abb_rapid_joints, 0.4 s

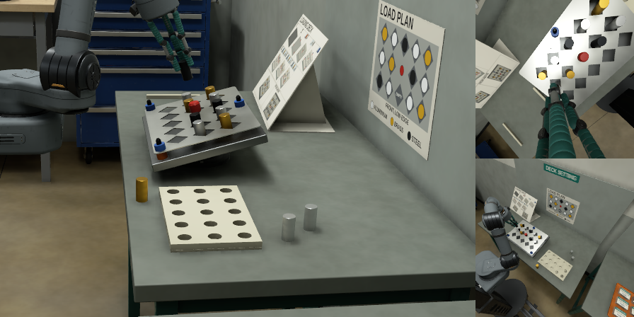R joints 40 -101 11 98 -44 72 59, 455 181 1036, 41 0 -91, -11 -99 -5, 25. Torso joints 696. Base. Camera 224 -1792 1483, 18 93 -33, 98 -18 5
MoveAbsJ [39.6,-101.2,10.9,98.3,-44.3,71.7,58.9], vmax, fine, tool0;
g_MoveTo 25.3;
Set_torso [696.2];
Set_base [0.0,0.0,0.0];

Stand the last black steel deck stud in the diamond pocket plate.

MoveAbsJ [44.3,-118.8,12.2,109.1,-49.6,65.0,81.7], vmax, fine, tool0;
g_MoveTo 14.8;
